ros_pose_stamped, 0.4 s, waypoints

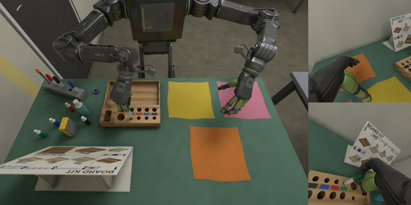R 518 -155 171, 1 -3 -100, 93 -38 2, 10, tips 15 35 124, 24 60 125, 6 59 125, -10 43 56, -22 42 51. L 522 258 203, -5 -46 -89, -99 11 0, 96, tips 15 12 123, 21 -106 124, 4 -106 125, -13 -107 122, -28 -104 102. Base. Camera 858 -33 760, -51 0 -86, 4 100 -2
right_pose: {position: {x: 0.5185, y: -0.1553, z: 0.1707}, orientation: {x: 0.829, y: 0.559, z: -0.004, w: 0.017}}
right_gripper: {position: 0.0095}
right_thumb: {thumb_x: 0.0151, thumb_y: 0.0353, thumb_z: 0.1239}
right_index: {index_x: 0.0238, index_y: 0.0604, index_z: 0.1252}
right_middle: {middle_x: 0.0062, middle_y: 0.0593, middle_z: 0.1250}
right_ring: {ring_x: -0.0104, ring_y: 0.0428, ring_z: 0.0559}
right_little: {little_x: -0.0220, little_y: 0.0417, little_z: 0.0510}
left_pose: {position: {x: 0.5223, y: 0.2576, z: 0.2032}, orientation: {x: 0.646, y: -0.725, z: 0.159, w: 0.177}}
left_gripper: {position: 0.0960}
left_thumb: {thumb_x: 0.0151, thumb_y: 0.0120, thumb_z: 0.1231}
left_index: {index_x: 0.0211, index_y: -0.1056, index_z: 0.1242}
left_middle: {middle_x: 0.0040, middle_y: -0.1062, middle_z: 0.1253}
left_ring: {ring_x: -0.0125, ring_y: -0.1069, ring_z: 0.1215}
left_little: {little_x: -0.0281, little_y: -0.1044, little_z: 0.1022}
base: {forward: 0.0000, left: 0.0000, turn_left: 0.000}

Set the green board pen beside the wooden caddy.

right_pose: {position: {x: 0.5185, y: -0.1553, z: 0.1647}, orientation: {x: 0.829, y: 0.558, z: -0.004, w: 0.020}}
right_gripper: {position: 0.0000}
right_thumb: {thumb_x: 0.0164, thumb_y: 0.0507, thumb_z: 0.1192}
right_index: {index_x: 0.0216, index_y: 0.0511, index_z: 0.1221}
right_middle: {middle_x: 0.0055, middle_y: 0.0524, middle_z: 0.1222}
right_ring: {ring_x: -0.0097, ring_y: 0.0432, ring_z: 0.0557}
right_little: {little_x: -0.0213, little_y: 0.0410, little_z: 0.0513}
left_pose: {position: {x: 0.5226, y: 0.2571, z: 0.2032}, orientation: {x: 0.646, y: -0.726, z: 0.159, w: 0.176}}
base: {forward: 0.0000, left: 0.0002, turn_left: 0.000}
